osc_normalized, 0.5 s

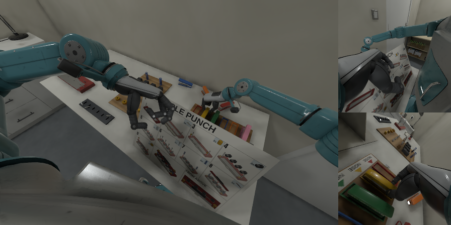R 580 -44 47, 0 0 -100, 26 96 0, 7, tips 17 27 124, 18 53 125, 7 45 63. L 272 103 284, -57 -42 -71, -59 81 0, 19, tips 17 -23 106, 17 -71 108, 6 -44 74. Base. Camera 153 24 534, 56 20 -80, 33 -94 0

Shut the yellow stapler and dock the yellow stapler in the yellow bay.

[0.020, -0.006, 0.001, 0.000, 0.000, 0.000, 1.00, 0.000, 0.000, 0.000, 0.000, 0.000, 0.000, 0.000, 0.000, 0.000, 0.000, 0.000, 0.000, 0.000, 0.000, 0.000, 0.61, 0.000, 0.000, 0.000, 0.000, 0.000, 0.000, 0.000, 0.000, 0.000, 0.000, 0.000, 0.000]
